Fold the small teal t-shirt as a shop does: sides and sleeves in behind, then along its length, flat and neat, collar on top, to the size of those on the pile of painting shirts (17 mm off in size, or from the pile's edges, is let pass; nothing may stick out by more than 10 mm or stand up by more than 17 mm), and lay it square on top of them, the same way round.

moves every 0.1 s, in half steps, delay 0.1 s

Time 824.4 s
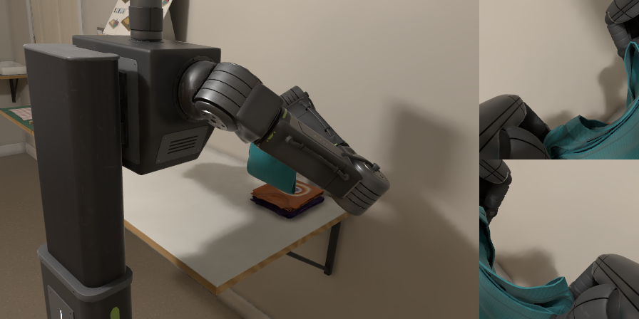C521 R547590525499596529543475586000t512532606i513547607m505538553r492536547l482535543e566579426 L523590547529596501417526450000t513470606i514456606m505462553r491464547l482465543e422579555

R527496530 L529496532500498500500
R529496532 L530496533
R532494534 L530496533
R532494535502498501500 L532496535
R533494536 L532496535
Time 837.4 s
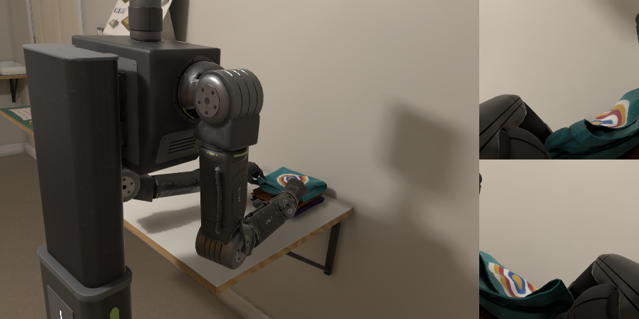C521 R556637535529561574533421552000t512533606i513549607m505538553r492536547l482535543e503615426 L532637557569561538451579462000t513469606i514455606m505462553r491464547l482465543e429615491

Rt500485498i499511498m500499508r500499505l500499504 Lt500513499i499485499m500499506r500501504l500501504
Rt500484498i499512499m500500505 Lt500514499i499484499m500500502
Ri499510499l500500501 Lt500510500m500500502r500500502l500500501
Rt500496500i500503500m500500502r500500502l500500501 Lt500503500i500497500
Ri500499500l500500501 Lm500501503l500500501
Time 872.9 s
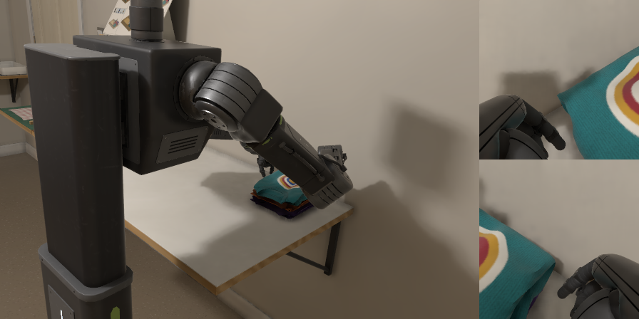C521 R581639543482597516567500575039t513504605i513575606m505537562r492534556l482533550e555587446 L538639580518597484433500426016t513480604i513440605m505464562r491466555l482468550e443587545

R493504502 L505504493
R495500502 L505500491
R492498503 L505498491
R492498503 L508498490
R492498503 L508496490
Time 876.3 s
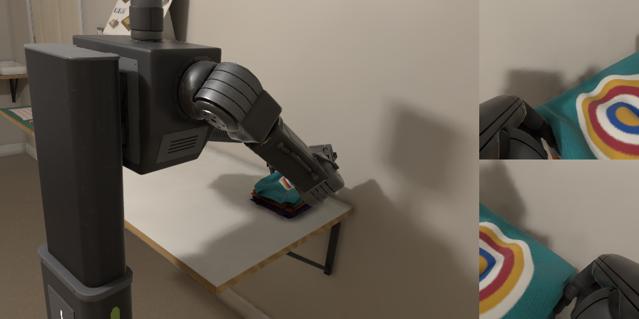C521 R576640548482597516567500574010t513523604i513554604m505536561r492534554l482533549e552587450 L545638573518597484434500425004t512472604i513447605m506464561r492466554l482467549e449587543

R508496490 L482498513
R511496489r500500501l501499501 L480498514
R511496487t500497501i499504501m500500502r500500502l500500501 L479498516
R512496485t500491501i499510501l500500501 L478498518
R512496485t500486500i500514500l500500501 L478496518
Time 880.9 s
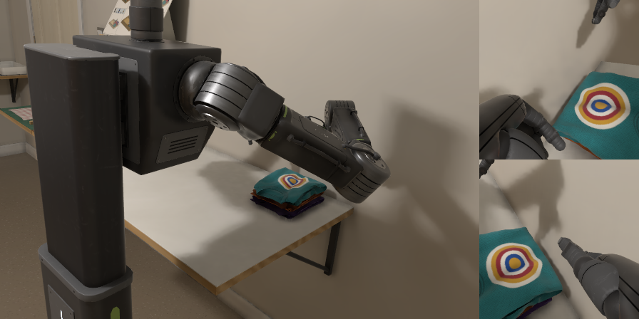C521 R570606528485599499526505596024t550586562i522619584m504626588r485618585l466601573e568575432 L524606568500599485407495464016t512481605i513440605m506464563r492466555l482467550e429574557

R485508511504512495500i500502497r500502498l501501499 L498494499t500512500i500488500
R480512520507518494500m500501499 L496492500499500502500t500516500i500484500
R474516524509522493500t501500500m500501499 L496490500t500516500i500485500
R470518529510526491500 L496490500
R466522532511528489500e479524526 L496488500
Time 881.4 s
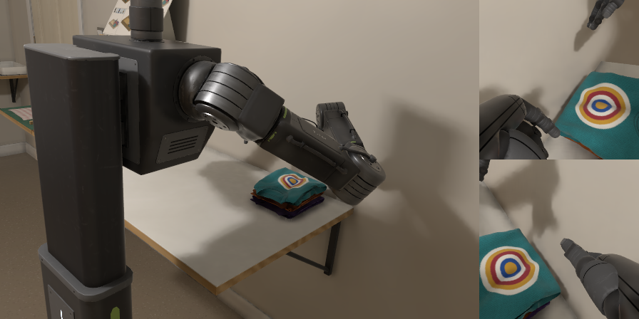C521 R567608531488599503535501594024t548587562i522619584m504628586r485622582l467603572e566577433 L524605568499599485407494464044t512499605i513421606m506464563r492466555l482467550e429574557

R465526536511530487500 L496488500499500502500
R464528540512532485500t499500501 L496488500
R460530543512532485500 L497488501499500502500
R460532545512532485500 L497488503499500502500e503482508
R461536547512528485500 L497486503e500476511
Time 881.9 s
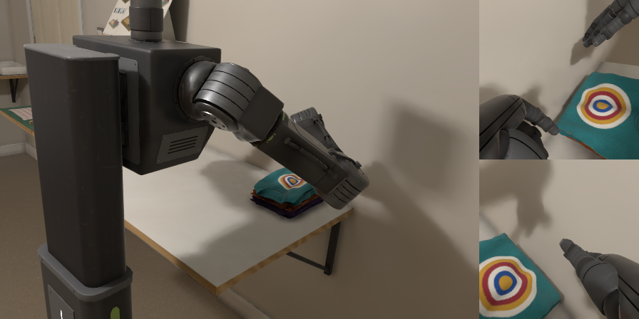C521 R561613539498599511553491584024t548587563i522619584m504629585r485622582l467603572e561583439 L524603569498599485407493464048t512502605i513419606m506464563r492466555l482467550e429573558

R460540549511526483500 L495486502499500502500e500476511
R461542554511522483500t499500500 L496488500e501482509
R460544555512520481500 L496488500499500502500
R462548556509516482500 L498490499
R464552555507512481500 L498490499
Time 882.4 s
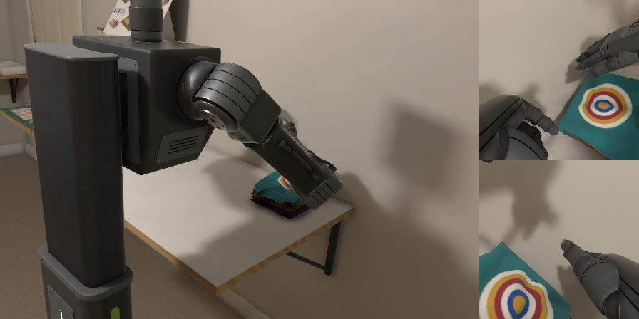C521 R554622549511598518565479573024t546587563i522619584m504629585r485622582l467603572e551589449 L523601570497599484407492464048t512502605i513419606m506464563r492466555l482467550e429569560

R466554556507508481500
R469554554505506481500
R471554553505502481500
R474552552504500482500
R475550548504500484500e444488558
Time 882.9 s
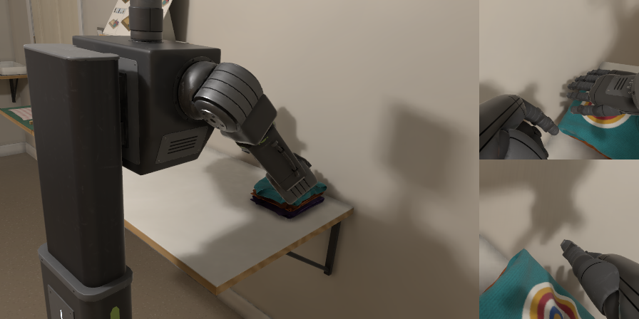C521 R549632561524595520565469569024t547587563i522619584m504629585r485622582l467603572e539592460 L523600570497599484407491464048t512502605i513419606m506464563r492466555l482467550e429568560

R479546544501500485500e448478558
R481542538501498485500e455472558
R485536533500498487500e458470555
R490528522e467474541
R496522511e478480530
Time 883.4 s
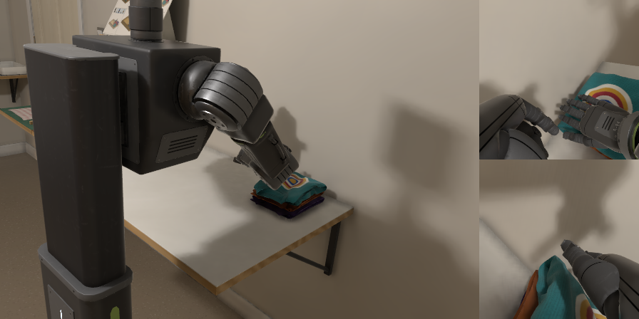C521 R545641569533592521562462569024t547587563i522619583m504629585r485622582l467603572e530589470 L523600570497599484407491464048t512502605i513419606m506464563r492466555l482467550e429568560

R499518504e484486520
R501520498e488490515
R499520497e486492514
R499522497e482492513
R501524496e478494513
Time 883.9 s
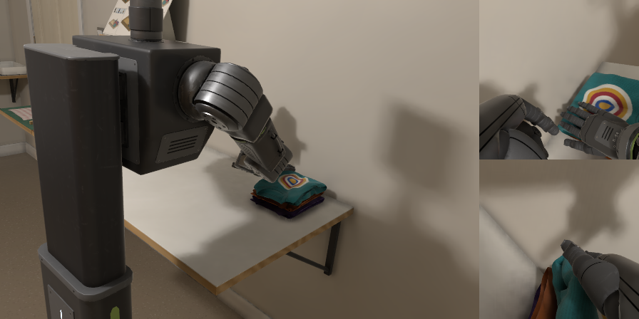C521 R544645571534592522561461569025t547587563i522619583m504629585r485622582l467603572e526586474 L523600570497599484407491464048t512502605i513419606m506464563r492466555l482467550e429568560

R501526496
R500524496
R500524496
R500520496
R500516496
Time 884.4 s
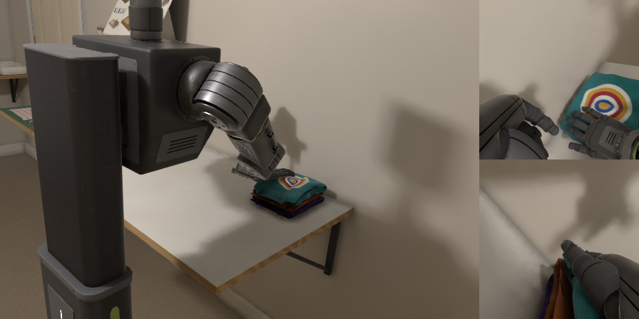C521 R544651571533592522561461569025t547587563i522620583m503629585r485622582l467603572e522585477 L523600570497599484407491464048t512502605i513419606m506464563r492466555l482467550e429568560

R500510496i501501498m500500501
Ri501501498
Ri501501498m500498502
Ri501501497m500499502
Rm500498502
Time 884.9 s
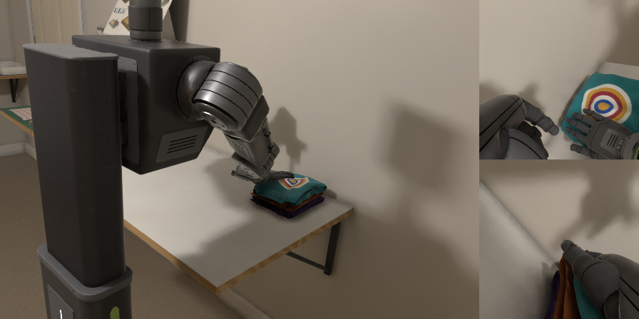C521 R544652571534591522561461569026t547587563i522620582m504630584r485622581l467603572e519585478 L523600570497599484407491464048t512502605i513419606m506464563r492466555l482467550e429568560

R501500496i501501497r500499501
Ri501501496m500497503
hold
Ri500501496m500497503
Ri500499499
Ri499498503r499499502
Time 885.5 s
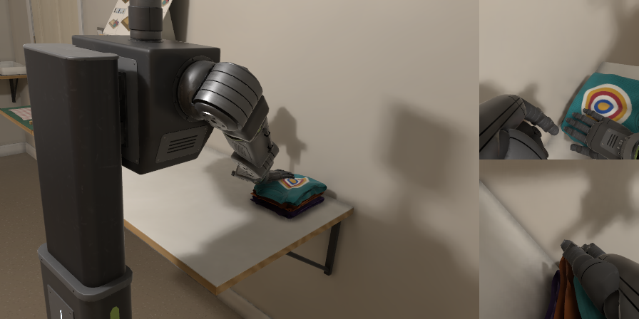C521 R545653571534591522561461569026t547587563i523622577m504629585r485622581l467603572e518585478 L523600570497599484407491464048t512502605i513419606m506464563r492466555l482467550e429568560

hold
Ri500499504m500497503
Ri500499503 L501498496
Ri500498503m500497504r500499501
hold
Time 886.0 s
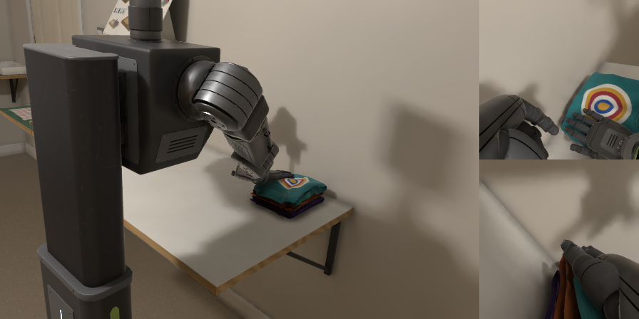C521 R545652571534591522561461569026t547587563i523621580m504629585r485622582l467603572e518585478 L523600570497599484407491464048t512502605i513419606m506464563r492466555l482467550e429568560

hold
hold
hold
R500488496i499499502
R500476496
R500462496
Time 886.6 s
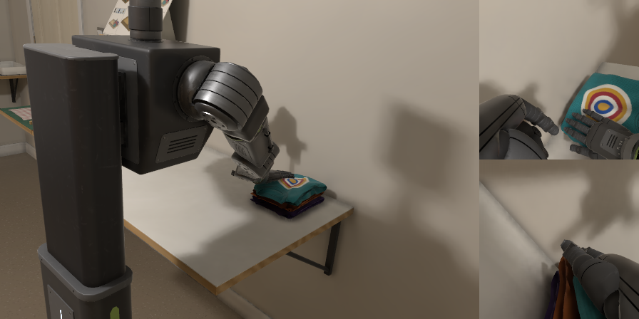C521 R544652571534591522561461569025t547587563i522621581m504628586r485622582l467603572e519585478 L523600570497599484407491464048t512502605i513419606m506464563r492466555l482467550e429568560

R502452494i500499500
R501450496i500500499m500501499r500500499
R505454493502500501500m500502498
R523462474505498504500i501501499m500502497e568496466
R548470447509494510500e599502435
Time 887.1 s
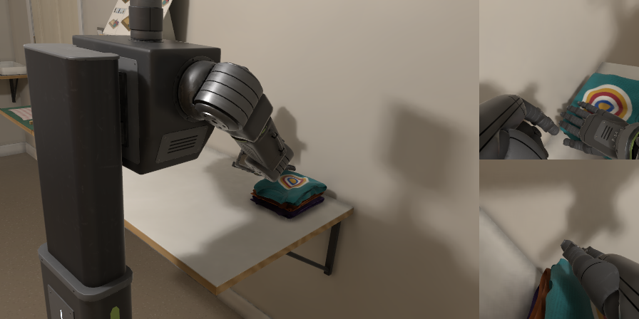C521 R545644571533592522561461569024t547587563i522620582m504628587r485621582l467603572e527585474 L523600570497599484407491464048t512502605i513419606m506464563r492466555l482467550e429568560

R573480421513490516500e624504404
R590488403516488519500e624506380
R591500400518490520500e606504378
R584508408514490518500
R557516434510494512500
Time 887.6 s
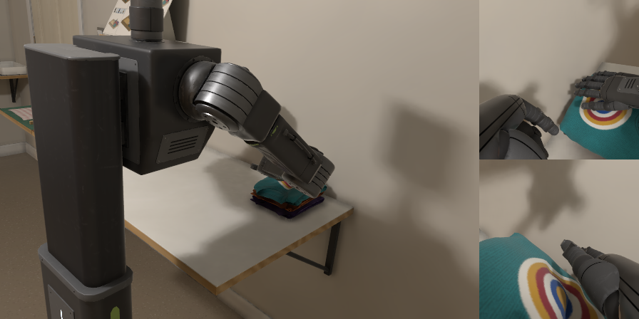C521 R559641556523592532561461569025t547587563i523620582m504629585r485621582l467603572e548586457 L523600570497599484407491464048t512502605i513419606m506464563r492466555l482467550e429568560

R534522461
R513528483503498503500
R505534493
R500538496
R499536497
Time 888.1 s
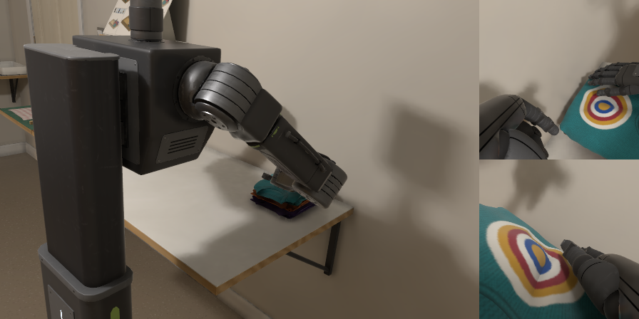C521 R564646550518592536561461569025t547587563i523620582m504629585r485621582l467603572e553588448 L523600570497599484407491464048t512502605i513419606m506464563r492466555l482467550e429568560

R499534497
R499530497
R499520497
hold
Ri499500500
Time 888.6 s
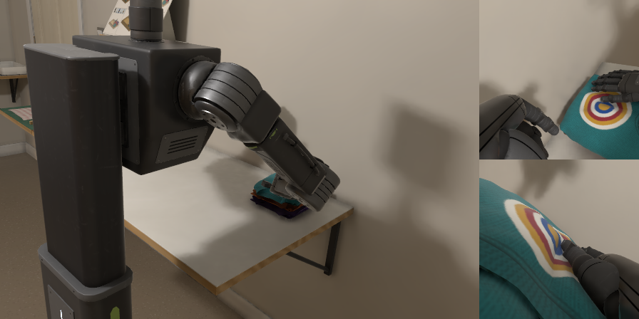C521 R564652550518591536561461569025t547587563i523621581m504629585r485622581l467603572e550590449 L523600570497599484407491464048t512502605i513419606m506464563r492466555l482467550e429568560

hold
Rt500501500m500499502r501499502
hold
hold
Rm500498502
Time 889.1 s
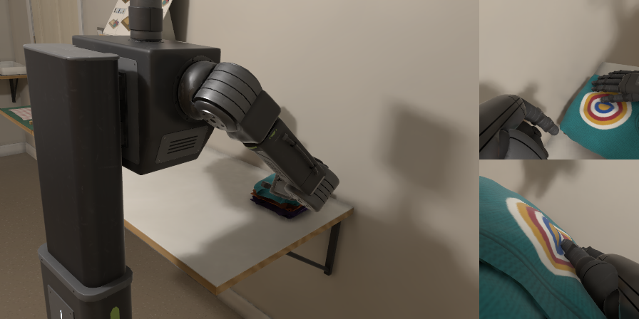C521 R564652550518591536561460569025t546587563i522621581m504630585r485622581l467603572e549591449 L523600570497599484407491464048t512502605i513419606m506464563r492466555l482467550e429568560

Ri500499501m500498502r500498502
R501494498m500498502
R500480500r500498502
R499460497497500501500i500499501m500498503e522480500
R499444497496502500500r500499502e529472496
R498430493496502500500m499500500r500501500e534466494
R498422489492502503500i500501500m500501498
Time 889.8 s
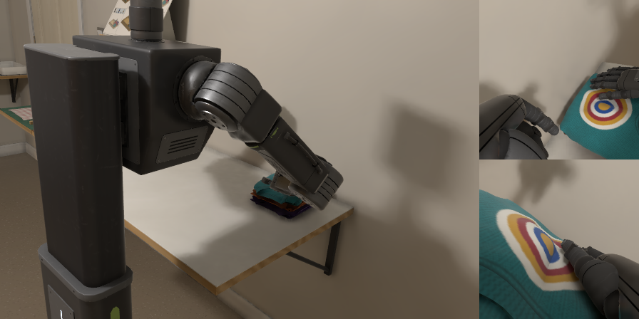C521 R564648550518592536561461569024t546587563i522620582m504628587r485621583l467603572e552589448 L523600570497599484407491464048t512502605i513419606m506464563r492466555l482467550e429568560

R500414483491502507500r500501499
R500412477488504510500
R501410468486504514500
R501410462483502517500
R502412456481498521500e548442475
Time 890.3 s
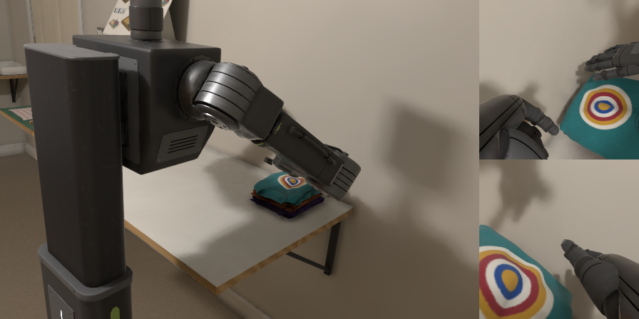C521 R564632547515594529564468569025t546587563i522621581m504629585r485622582l467603572e560581445 L523600570497599484407491464048t512502605i513419606m506464563r492466555l482467550e429568560

R504414455481494521500e547438473
R509418454480488520500
R513424454480482520500
R514430456480476518500
R518436458481470516500
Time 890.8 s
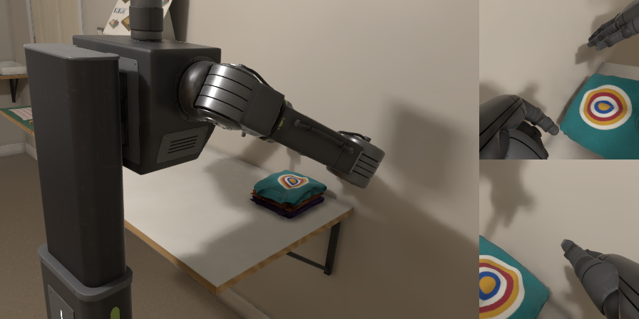C521 R565616538502598518564485575025t546587563i522621582m504629585r485622582l467603572e568570439 L523600570497599484407491464048t512502605i513419606m506464563r492466555l482467550e429568560

R519442462482464514500
R520450465484462513500
R520454469487460512500
R519458471488462510500
R518462475490464509500
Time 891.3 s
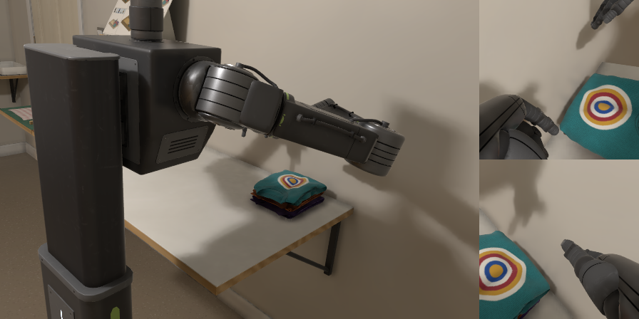C521 R568606531490599505546500589025t546587563i522621582m504629585r485622582l467603572e574561432 L523600570497599484407491464048t512502605i513419606m506464563r492466555l482467550e429568560

R515468476490468509500
R513474483493474508500
R507484488
hold
hold
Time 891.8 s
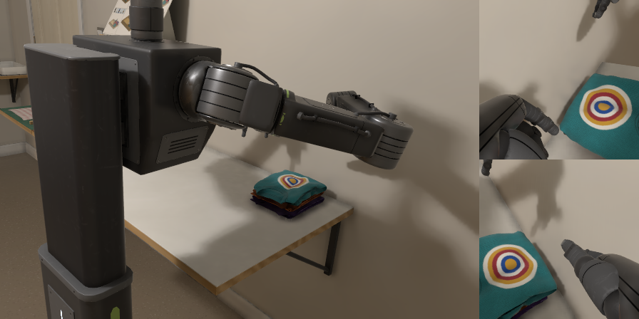C521 R571600527484599496527508596025t546587563i522621582m504629585r485622582l467603572e575556430 L523600570497599484407491464048t512502605i513419606m506464563r492466555l482467550e429568560

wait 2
R498498499
Rt508495503i499497504m500498502r500499500
Rt519475515i498488512m500490509r500498502l500499501
Rt514450531i497479517m500482514r502486512l502498503
Rt487430537i496475517m500473515r503479516l505493508
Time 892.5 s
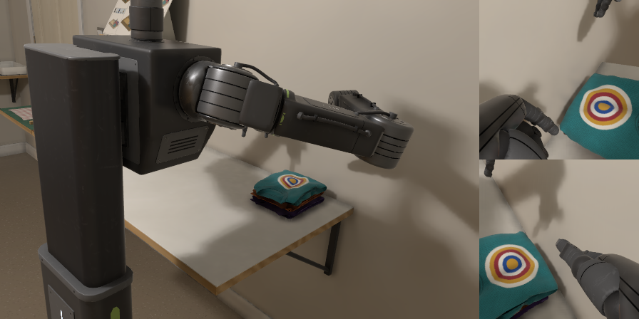C521 R571600526484599496526509596028t555580567i521616586m504625589r485621583l467603572e575556430 L523600570497599484407491464048t512502605i513419606m506464563r492466555l482467550e429568560

Rt454427527m500476510r504474515l509486513
Ri499489506m500483506l507490509
Rt470474500i500495502m500489502r501490504
Rt488489497l501497502
Rt493495498
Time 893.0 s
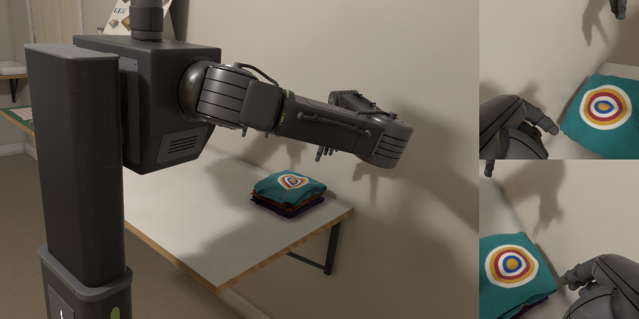C521 R571600526484599496526508596081t519494605i518590604m504593605r490592601l475590584e575556430 L523600570497599484407491464048t512502605i513419606m506464563r492466555l482467550e429568560

Rt497498499l501498501 L497500497t500504500i500496500
R493498491501500498500 L490498492t500508498i500491498
R486496480503500499500l501500500 L482498485501498498500i500493498
R480496469505502498500e505494470 L472496477502498494500
R476496461505504498500 L466496470503496493500
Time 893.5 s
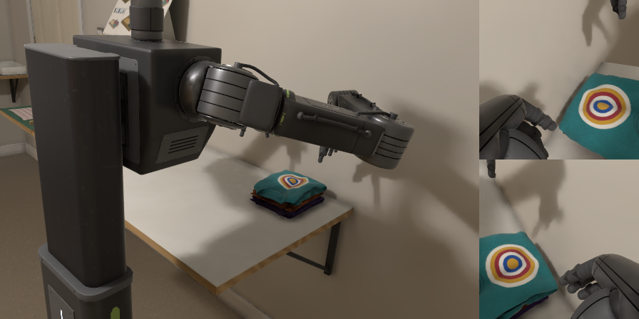C521 R571600525484599496526508596081t513490603i518589604m504590605r490590602l476588586e575556429 L522600569497599484407492464058t512509604i512412604m506464563r492466555l482467550e428568560

R472496455507504498500 L460496466503496493500
R467496451507504498500 L456496464503496493500
R466496449509504499500 L453496461503496493500
R462496447510504497500 L452494458503496493500
R463496445510504497500 L450494456503496493500
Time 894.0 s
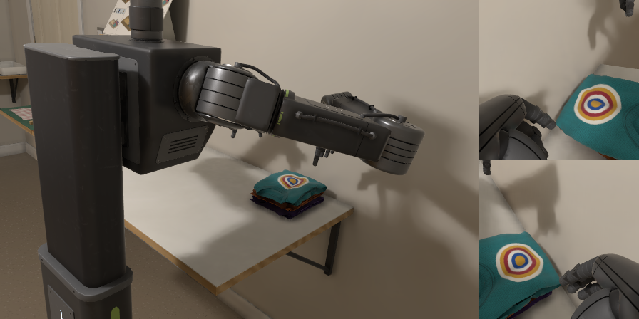C521 R566599518486599501529503596081t513490603i518589604m504590605r489590602l477588585e576555420 L515599563503599486408497461060t512510603i512411604m506464563r492466555l482467550e418570559

R461494445508504497500 L448494457504496491500
R463494445507504498500 L450496458504496491500
R463494445507504498500 L452496458503496493500
R466496449509504499500 L455496462503496493500
R468496454507504498500 L458496463503496493500
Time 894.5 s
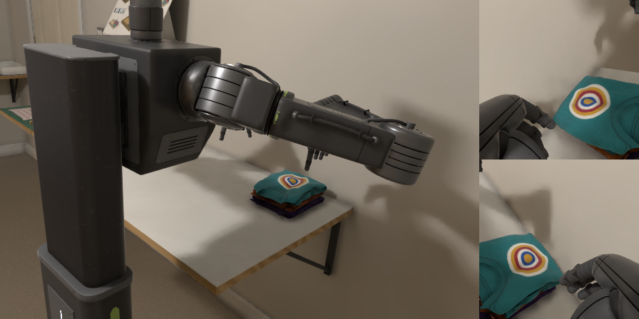C521 R559598507488599508532496595081t513490603i518589604m504590605r489590602l477588585e575555408 L506598555509599489409504458060t512510603i512411604m506464563r492466555l482467550e406570558

R473498458507504498500 L461496468502496494500
R475496465 L466498472501498496500
R482498474504502500500 L477498481501498496500
L487498489
hold
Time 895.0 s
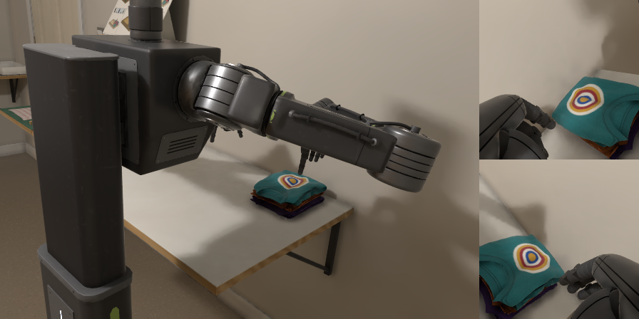C521 R554598500490599513534492594081t513490603i518589604m504590605r489590602l477588585e574555400 L499598549513599491410508456060t512510603i512411604m506464563r492466555l482467550e398569556

L497498497
hold
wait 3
L498500499
L497500501
hold
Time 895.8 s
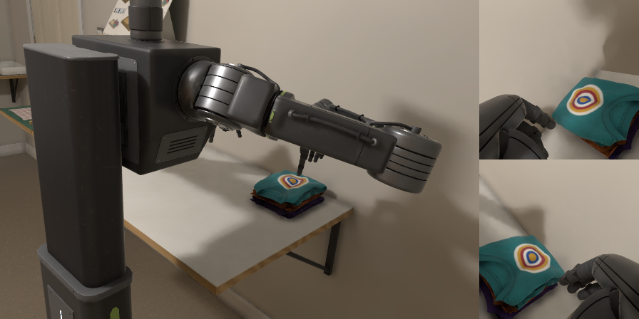C521 R554598499490599513534491594081t513490603i518589604m504590605r489590602l477588585e574554399 L499598549514599492411509456060t512510603i512411604m506464563r492466555l482467550e398569556

hold
hold
hold
hold
hold
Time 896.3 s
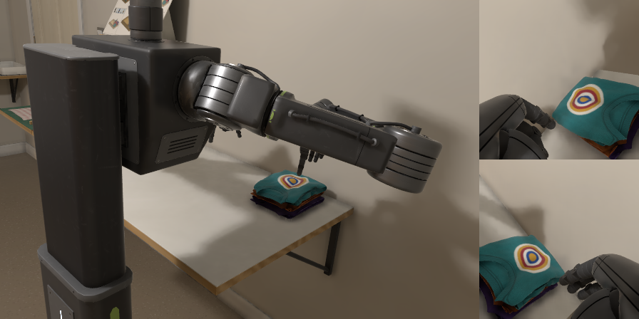C521 R554598499490599513534491594081t513490603i518589604m504590605r489590602l477588585e574554399 L498598549514599492411509456060t512510603i512411604m506464563r492466555l482467550e397568556

hold
hold
hold
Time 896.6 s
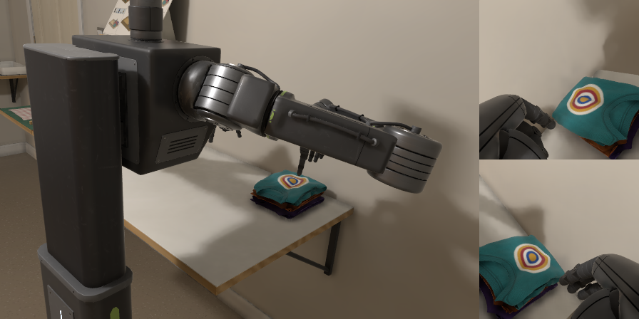C521 R554598499490599513534491594081t513490603i518589604m504590605r489590602l477588585e574554399 L498598549514599492411509456060t512510603i512411604m506464563r492466555l482467550e397568556

hold
hold
hold
hold
hold
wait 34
done
